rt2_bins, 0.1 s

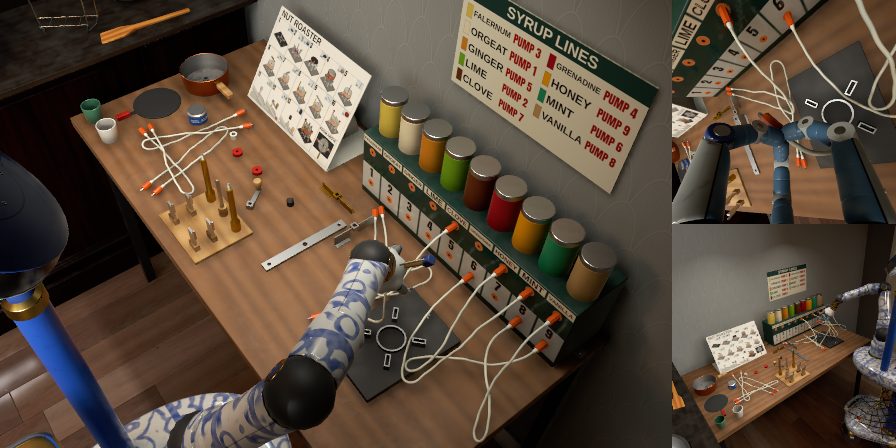R 557 96 200, 46 27 -84, -73 -42 -54, 1, tips 0 -8 129, 9 1 134, -9 1 134. Base. Camera -20 -502 1324, 38 53 -76, 81 -59 0

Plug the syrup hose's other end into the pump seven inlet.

0 137 122 123 128 125 107 244 128 128 128 128 128 128 128 128 128 128 128 128
